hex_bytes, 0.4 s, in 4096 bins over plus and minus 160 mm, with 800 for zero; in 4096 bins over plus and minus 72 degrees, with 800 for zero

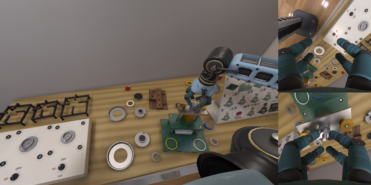R 251 422 355, 4 99 11, -94 0 35, 18, tips 18 -17 130, 19 17 131, -19 10 128, -19 -9 128. L -331 245 25, 0 100 0, -74 0 67, 49, tips 19 33 131, 19 -33 131, -19 -33 131, -19 33 131. Base. Head -29 46. Camera 669, 0 72 70, 100 0 0

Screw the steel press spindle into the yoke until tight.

8278837F6793806429CDD8017E481080080080080083B8138007BE8138008008008008008008DD800800800800800800800800800800800800800800800800800
